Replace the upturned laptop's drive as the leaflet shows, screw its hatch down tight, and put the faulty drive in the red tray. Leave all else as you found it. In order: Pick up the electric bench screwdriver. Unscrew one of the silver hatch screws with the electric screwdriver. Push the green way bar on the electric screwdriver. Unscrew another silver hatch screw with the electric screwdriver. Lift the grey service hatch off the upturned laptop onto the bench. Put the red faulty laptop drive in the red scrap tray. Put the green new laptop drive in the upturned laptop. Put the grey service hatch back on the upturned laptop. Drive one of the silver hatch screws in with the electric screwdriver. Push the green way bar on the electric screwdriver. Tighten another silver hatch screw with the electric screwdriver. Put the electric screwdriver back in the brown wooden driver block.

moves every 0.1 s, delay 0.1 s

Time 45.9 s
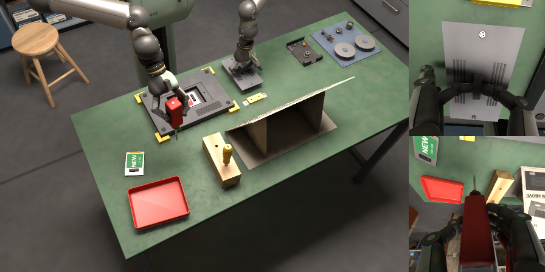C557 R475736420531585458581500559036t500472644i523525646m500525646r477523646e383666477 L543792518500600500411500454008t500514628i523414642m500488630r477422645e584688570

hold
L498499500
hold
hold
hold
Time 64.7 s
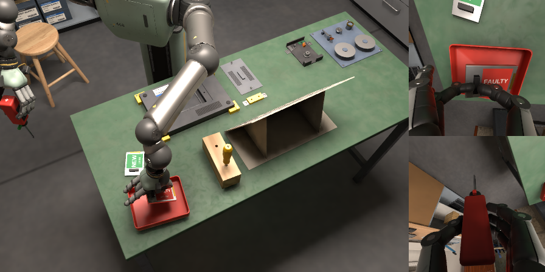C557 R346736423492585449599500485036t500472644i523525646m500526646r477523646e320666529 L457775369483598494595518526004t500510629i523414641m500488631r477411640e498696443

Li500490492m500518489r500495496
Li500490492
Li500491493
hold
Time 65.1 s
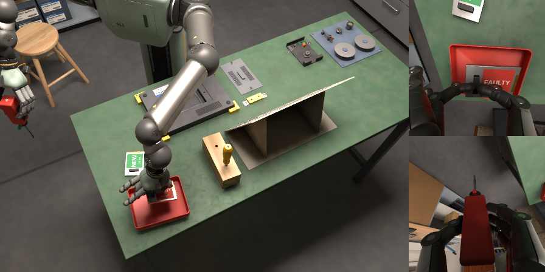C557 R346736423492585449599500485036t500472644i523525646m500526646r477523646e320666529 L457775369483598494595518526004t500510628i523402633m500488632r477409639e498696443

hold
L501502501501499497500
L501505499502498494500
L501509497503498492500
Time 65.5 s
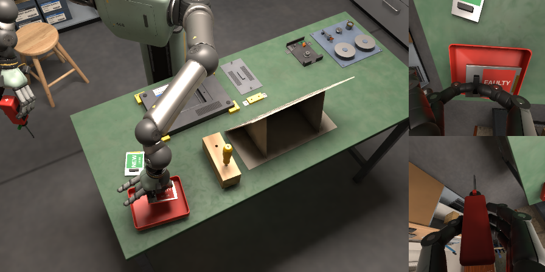C557 R346736423492585448599500485036t500472644i523525646m500526646r477523646e320666529 L457776369486599496595515527004t500510628i523396628m500488632r477409639e493697442

L501511496503498491500
L500515498501499493500
L500518501
L503521503
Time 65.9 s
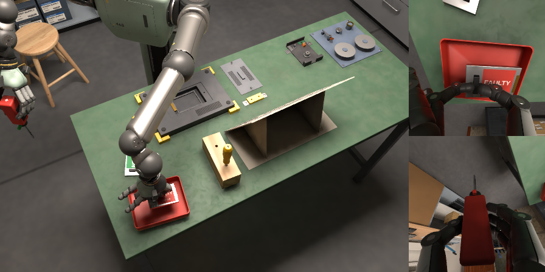C557 R345736423493585449599500485036t500472644i523525646m500526646r477523646e320666529 L457781366496600498596505529004t500510628i523396628m500488632r477409639e479703442

L503521503
L501517503
L501513503
L501510503
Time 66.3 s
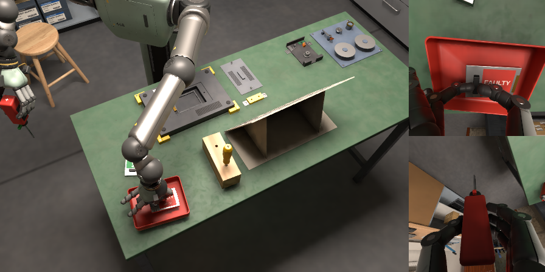C557 R346736423492585448599500485036t500472644i523525646m500526646r477523646e320666529 L457790366496600498596504529004t500510628i523396628m500488632r477409638e480708441

L501508503r500495496
L502505504r500495496
Lr500495496
Lr500495496
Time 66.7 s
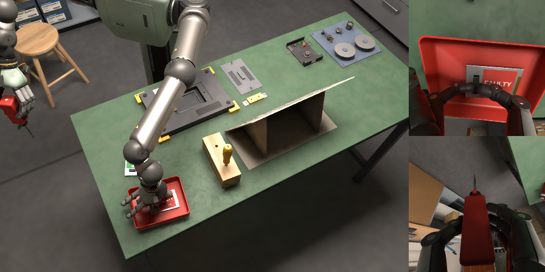C557 R346736424493585448599500485036t500472644i523525646m500526646r477523646e320666529 L457793366496600498596505529004t500509628i523396628m500488632r477403634e481709440

Lr500496496
Lr500496496
hold
hold
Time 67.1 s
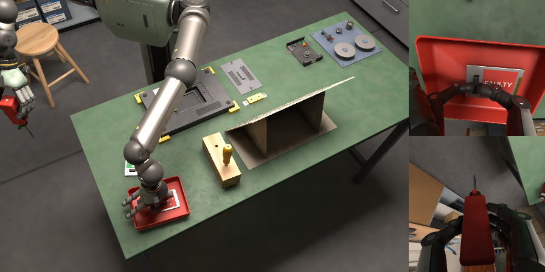C557 R346736423493585449599500485036t500472644i523525646m500526646r477523646e320666529 L457794366496600498596504529004t500509628i523396628m500488632r477400631e481709440

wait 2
L501500504
L501501504
L501501503
hold
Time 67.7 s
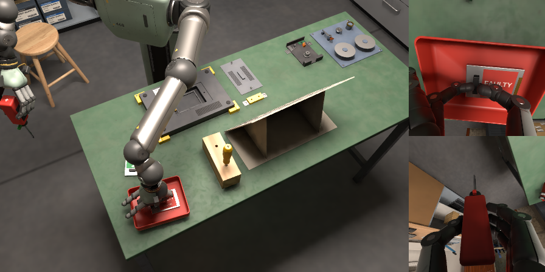C557 R346736423492585448599500485036t500472644i523525646m500526646r477523646e320666529 L457794367496600498596504529004t500509628i523396628m500488632r477399631e482709440

hold
Lt500491492m500514492r500498498
Lt500497498m500505498r500499499
Lt500501500m500500501r500499500
Lm500499500
Lt500501500m500499500
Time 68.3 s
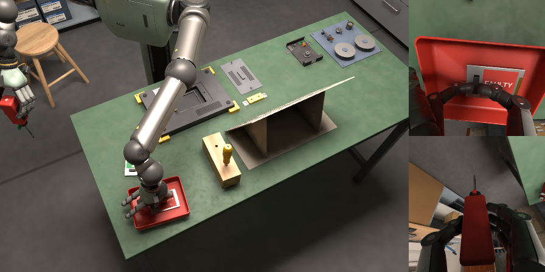C557 R346736423492585448599500485036t500472644i523525646m500526646r477523646e320666529 L457794367496600498596504529005t500510628i523396628m500488632r477400631e481709440

Lt500502500m500498500r500501501
L502500503t500504500m500497500r500502502
Lt500508500m500494499r500500501
Lt500507501i500501501m500494499r500498499
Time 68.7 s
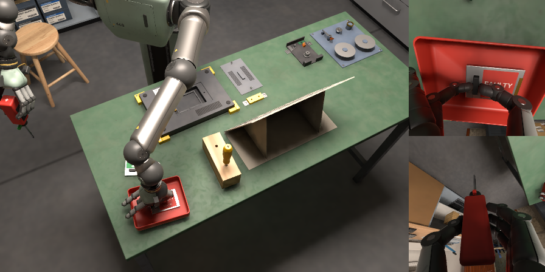C557 R346736423493585449599500485036t500472644i523525646m500526646r477523646e320666529 L457794367496600498596504529010t500512628i523396628m500485632r477400631e481710440

Lm500498499r500498498
L501498502m500501499r500498498
L501491502r500499499
L501483503
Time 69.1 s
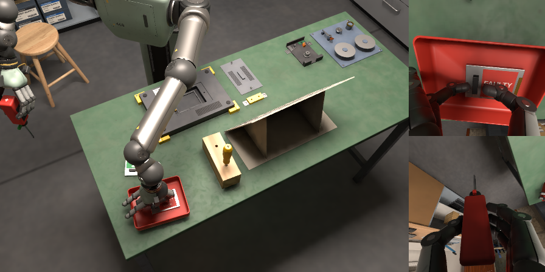C557 R346736423492585449599500485036t500472644i523525646m500526646r477523646e320666529 L457793367496600498596504529018t500518628i523397629m500482631r477397629e481709440

L501474503m500501500
L500470504
L497470505
L493475508e492485504
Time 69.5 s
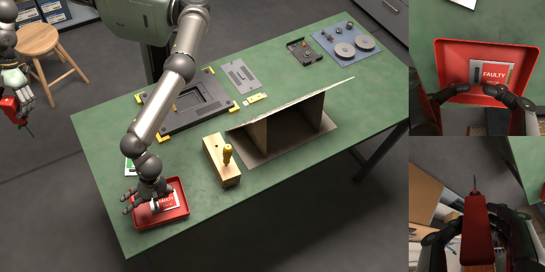C557 R346736423492585448599500485036t500472644i523525646m500526646r477523646e320666529 L457783367496600498596504529018t500519629i523397629m500483631r477398629e480704441

L484490514e499486503
L476503519e503493501
L479508518e502499500
L486505512
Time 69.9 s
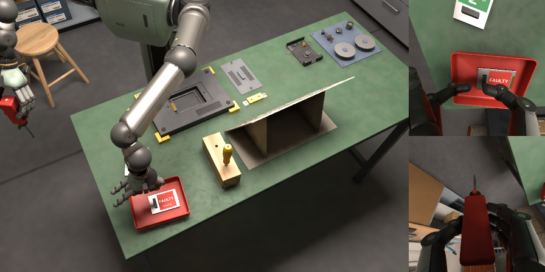C557 R346736423492585448599500485036t500472644i523525646m500526646r477523646e320666529 L449780372497600498596504529018t500519629i523397629m500483631r477398629e482698442

L493502507
hold
hold
L501500502
hold
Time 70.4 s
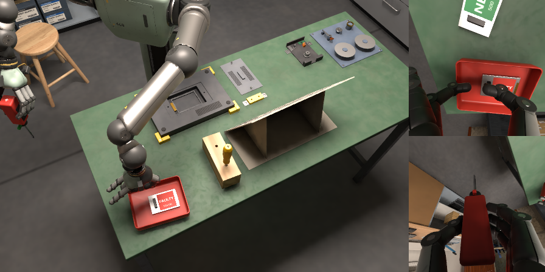C557 R346736423493585448599500485036t500472644i523525646m500526646r477523646e320666529 L446781374496600498596504529018t500519629i523397629m500483631r477398629e483698442

hold
hold
L501500501
hold
hold
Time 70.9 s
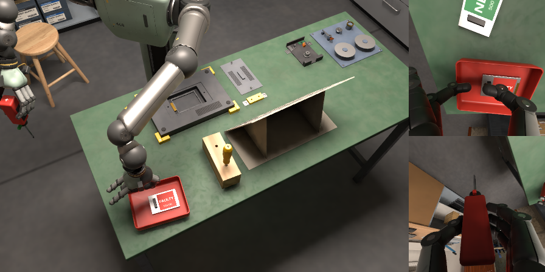C557 R346736423492585448599500485036t500472644i523525646m500526646r477523646e320666529 L446782374496600498596504529018t500519629i523397629m500483631r477398629e482698442

hold
B497498505
B490492519
B481484537
B475477550
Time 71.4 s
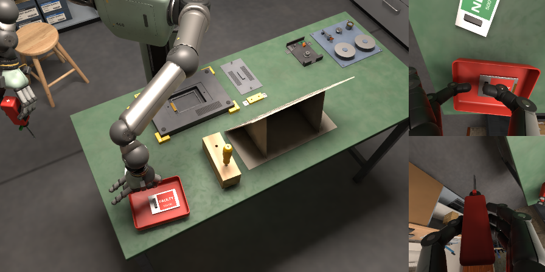C557 R348737422494586449599500488036t500472644i523525646m500526646r477523646e320666529 L449782375496600498595504531018t500519629i523397629m500483631r477398629e484698445

B472475554
B474478549
Ri500488497m500486496r500490497 B481484537
B491492518
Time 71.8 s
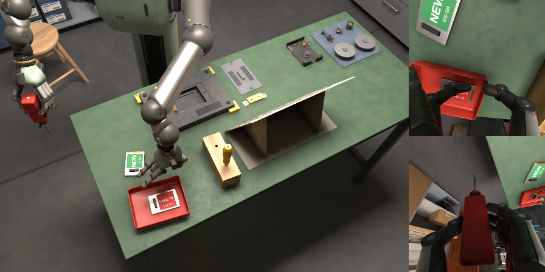C557 R364736425502585448600500503036t500472644i523525646m500526646r477523646e320666524 L471781394497600497589504545018t500519629i523397629m500483631r477398629e495698467

hold
hold
hold
hold
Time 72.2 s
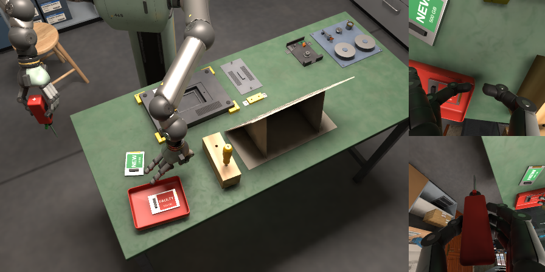C557 R367737424503586448600500506036t500472644i523525646m500526646r477523646e320666522 L475782396497600498588504548018t500519629i523397629m500483631r477398629e496699471

hold
hold
hold
hold
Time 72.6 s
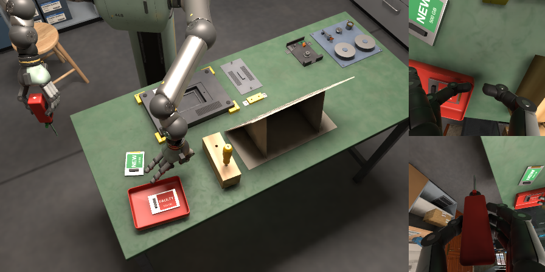C557 R367736425503585448600500506036t500472644i523525646m500526646r477523646e320666523 L475781397497600497588504548018t500519629i523397629m500483631r477398629e497698471

hold
L493498503500494500500
L484496505499487501500
L472495506499479501500
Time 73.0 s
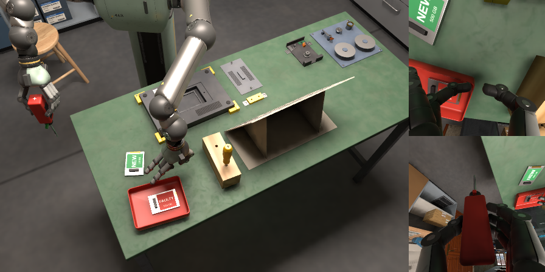C557 R367736425503585448600500506036t500472644i523525646m500526646r477523646e320666523 L473781397497600497584504554018t500519629i523397629m500483631r477398629e496698471

L463494507499471502500e487501499
L455494508498464502500e483497500
L449493509497460502500e477496500
L447492509497458501500e466497501
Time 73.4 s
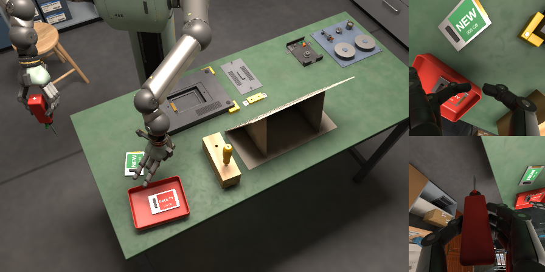C557 R367736425503585448600500506036t500472644i523525646m500526646r477523646e320666523 L459780399496600494558507581018t500519629i523397629m500483631r477398629e492697471

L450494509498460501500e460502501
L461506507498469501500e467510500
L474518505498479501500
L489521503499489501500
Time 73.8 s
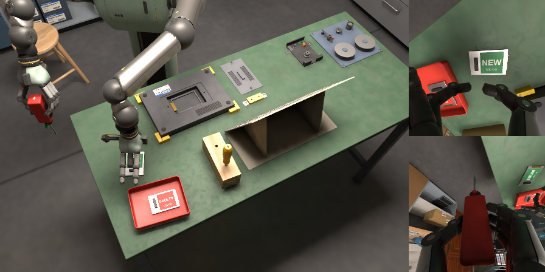C557 R367736425503585448600500506036t500472644i523525646m500526646r477523646e320666523 L437780402500599488502512599018t500519629i523397629m500483631r477398629e477699472

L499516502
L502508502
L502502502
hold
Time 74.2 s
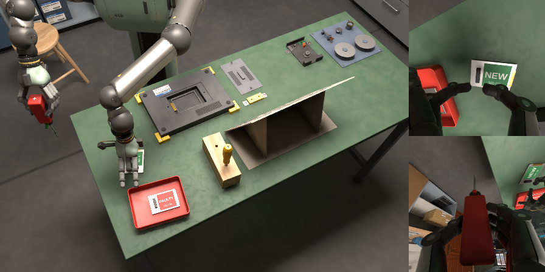C557 R367736425503585448600500506036t500472644i523525646m500526646r477523646e320666523 L435786402500599488496512599018t500519629i523397629m500483631r477398629e477702471

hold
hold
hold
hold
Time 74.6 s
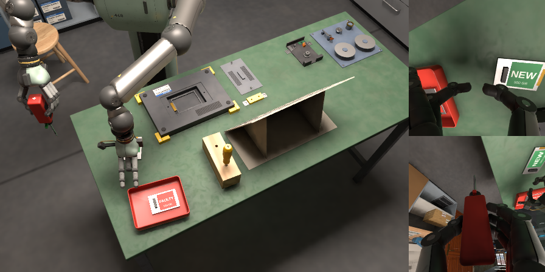C557 R367736425503585448600500506036t500472644i523525646m500526646r477523646e320666523 L435786402500599488496512599018t500519629i523397629m500483631r477398629e477702471

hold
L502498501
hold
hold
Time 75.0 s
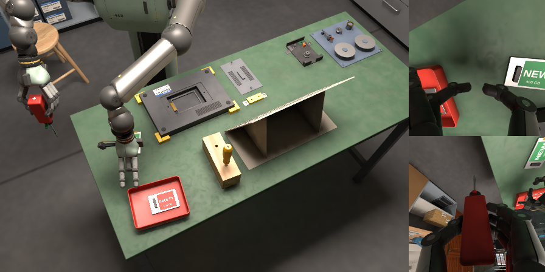C557 R367736425503585448600500506036t500472644i523525646m500526646r477523646e320666523 L435786402500599488496512599018t500519629i523397629m500483631r477398629e477702471

hold
L501499504500506500500
L501499505500513500500
L501499506500521500500
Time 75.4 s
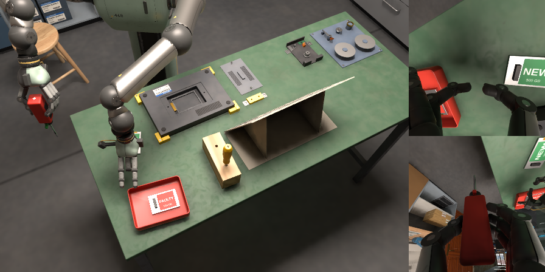C557 R367736425503585448600500506036t500472644i523525646m500526646r477523646e320666523 L435786403499599488506512599018t500519629i523397629m500483631r477398629e479701471

L500499508500528500500
L500499510500534500500
L500498510499538501500e512488502
L500498510500541501500
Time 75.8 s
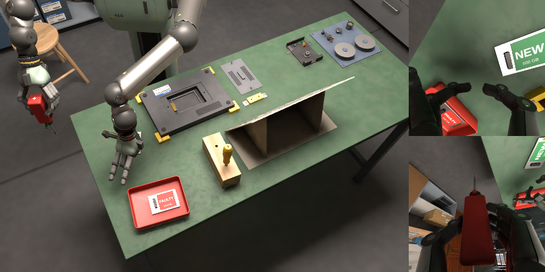C557 R367736425503585448600500506036t500472644i523525646m500526646r477523646e320666523 L434786406494599489552513585018t500519629i523397629m500483631r477398629e484697471

L500498511500541500500
L499499511500541501500
L499499510500541501500
L500499510500541500500
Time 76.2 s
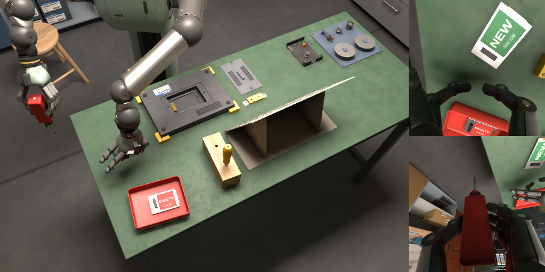C557 R367736425503585448600500506036t500472644i523525646m500526646r477523646e320666523 L434785409489599494588513546018t500519629i523397629m500483631r477398629e487694472

L499499510500542500500
L499498510500541500500e493502500
L499498510500540500500e492505499
L499499510500540501500e489503499
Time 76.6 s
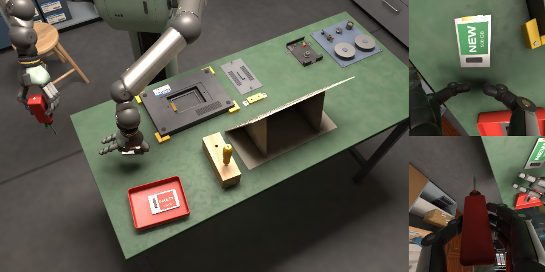C557 R367736425503585448600500506036t500472644i523525646m500526646r477523646e320666523 L433785413488599501598512486018t500519629i523397629m500483631r477398629e485692473

L498499510500542501500e487502500
L498499510500541500500e485502501
L499499510499540500500e483503500
L499499510499540500500e484504500
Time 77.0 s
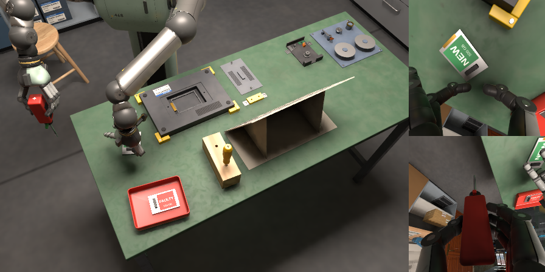C557 R367736425503585448600500506036t500472644i523525646m500526646r477523646e320666523 L432785417491599508572512431018t500519629i523397629m500483631r477398629e481692473

L498499510500540500500e484503501
L499499510500537500500e484502501
L500499508500531500500e487501502
L500499507500522500500e490503501
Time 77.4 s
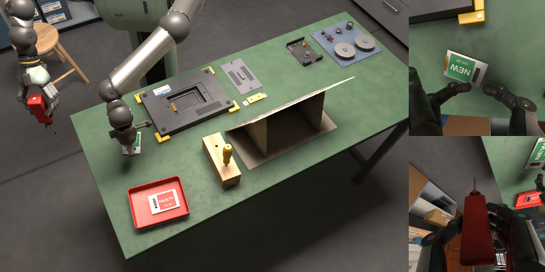C557 R367736425503585448600500506036t500472644i523525646m500526646r477523646e320665523 L431785421497599512523512404018t500519629i523397629m500483631r477398629e477692474

L500499505500514500500
L501499503500507500500
hold
hold
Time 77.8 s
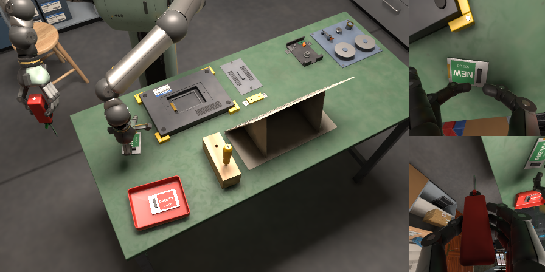C557 R367736425503585448600500506036t500472644i523525646m500526646r477523646e320666523 L431785422499599512506512401018t500519629i523397629m500483631r477398629e474691474

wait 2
L501504501
L500510501
L499517501
L499520501500501501500
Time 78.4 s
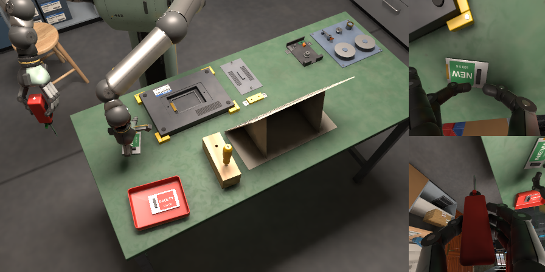C557 R367736425503585448600500506036t500472644i523525646m500526646r477523646e320666523 L431787422500599512506512401018t500519629i523397629m500483631r477398629e474693474

L500518501
L502513501
L502508501e498513497
L501506501e498513497
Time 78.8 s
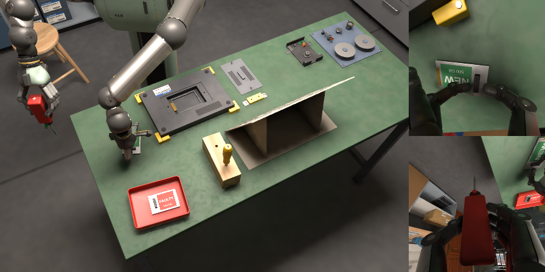C557 R367736425503585448600500506036t500472644i523525646m500526646r477523646e320666523 L430795422499599512505512401018t500519629i523397629m500483631r477398629e474698473

hold
hold
Lt500501502
hold
Lt500500502m500502500
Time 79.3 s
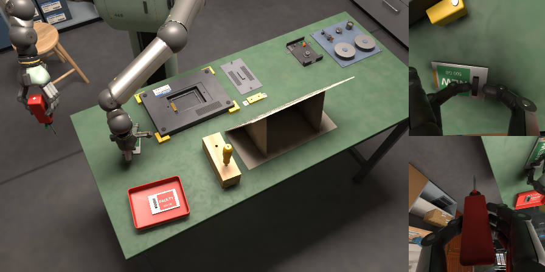C557 R367736425503585448600500506036t500472644i523525646m500526646r477523646e320666523 L430796421499599512505512401017t500518628i523397629m500483631r477398629e474700472

Lt500496501m500505500
hold
Lm500500499
Lt500497501m500499500
Lt500497501m500499500
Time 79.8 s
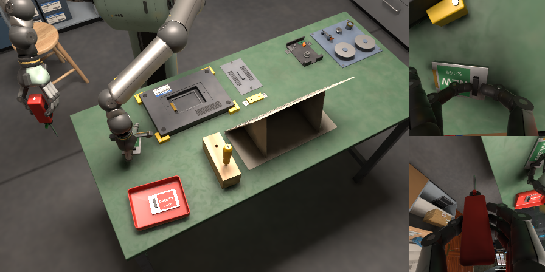C557 R367736425503585448600500506036t500472644i523525646m500526646r477523646e320666523 L430796421499599512505512401012t500514628i523397629m500484631r477398629e474700472

hold
Lt500497501
hold
Lt500498501
Lt500498501
Lt500500499i500501501m500505497r500501501
Lt500496497i500503503m500513493r500505504
Lt500491493i500506505m500520487r500506505
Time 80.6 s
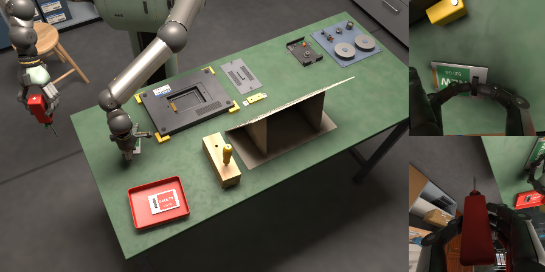C557 R367736425503585448600500506036t500472644i523525646m500526646r477523646e320666523 L430797421499599512505512401007t500509628i523397629m500485630r477398630e474700472

Lt500490493i500507506m500520488r500506505
L501498502t500489493i500507505r500506505
L501495502i500506505r500506505
L501490502i500507505r500507505
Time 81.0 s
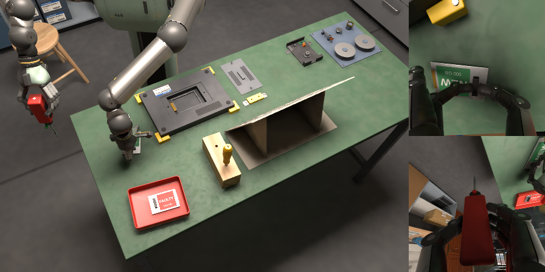C557 R367736425503585448600500506036t500472644i523525646m500526646r477523646e320666523 L430796422499599512505512401005t500509628i523405636m500487629r477405636e474700472

L501483502i500507504r500507504
L501475502500499500500r500504502
L500470505500497500500i500505503r500505503
L496472516500487500500t500488492i500507504r500507504
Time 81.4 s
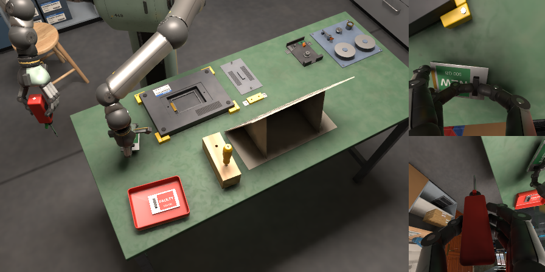C557 R367736425503585448600500506036t500472644i523525646m500526646r477523646e320666523 L430788422499599512506512401004t500510628i523412640m500487630r477412640e475696473

L492477529500477500500
L489485539501468500500
L487491544501462500500e529499499
L486495546501461499500e523497501
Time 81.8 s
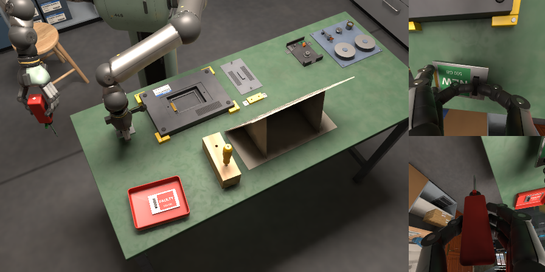C557 R367736425503585448600500506036t500472644i523525646m500526646r477523646e320666523 L425780435494599511543512410005t500509628i523418643m500487630r477418644e485691473

L484494547501460500500e517493503
L484495548501460500500e514497502
L485495546501461500500e509504499
L487496540501465500500e503506498
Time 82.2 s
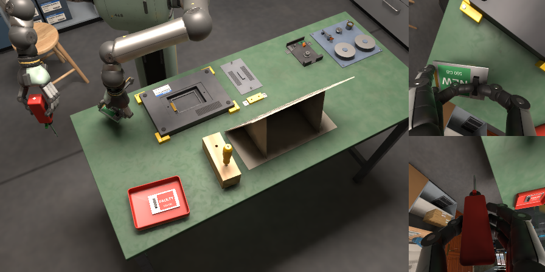C557 R367736425503585448600500506036t500472644i523525646m500526646r477523646e320666523 L418779455490599505585511449004t500509628i523418644m500487630r477418644e494689474

L489497534501470500500e498500500
L492497525501479500500e496493502
L495497517500486500500e496494502
L498499509500493501500t500488491i500502501m500518490r500502501e499500500
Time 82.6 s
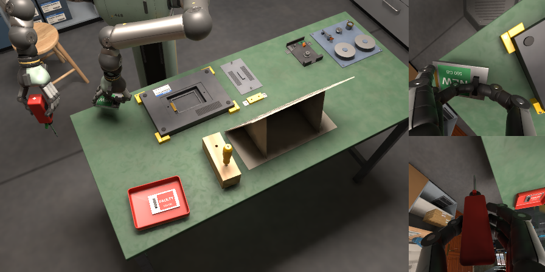C557 R367736425503585448600500506036t500472644i523525646m500526646r477523646e320666523 L413778468488599501599512488004t500509628i523418644m500487630r477418644e493688474

Le500501500
hold
hold
hold
